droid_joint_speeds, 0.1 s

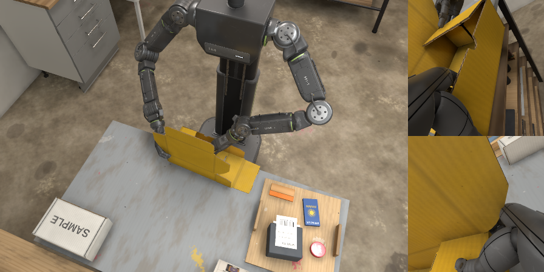R joints 6 40 -35 101 57 -18 64, 488 -106 941, 14 92 -36, 95 -23 -21, 41, tips 17 16 104, 18 68 105, 4 72 105, -10 77 102, -23 70 91. L joints 50 46 -97 113 26 -36 37, 379 68 874, -1 -3 -100, -60 80 -2, 81, tips 13 6 103, 18 -89 104, 4 -89 106, -10 -90 102, -23 -87 86. Torso joints 856. Base. Camera 1042 275 2109, -49 -20 -85, -37 93 -1

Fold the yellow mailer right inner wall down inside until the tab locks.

[-0.03, 0.01, 0.02, 0.03, -0.03, 0.00, 0.02, 0.50, -0.001, -0.019, -0.002, 0.000, 0.000, 0.000, 0.000, 0.000, 0.000, 0.000, 0.000, 0.000, 0.000, 0.000, 0.000, -0.23, 0.41, 0.41, 0.65, -0.58, 0.16, 0.29, 0.00, 0.000, 0.000, 0.000, 0.000, 0.000, 0.000, 0.000, 0.000, 0.000, 0.000, 0.000, 0.000, 0.000, 0.000, 0.000, 0.001, 0.000, 0.000, 0.00]
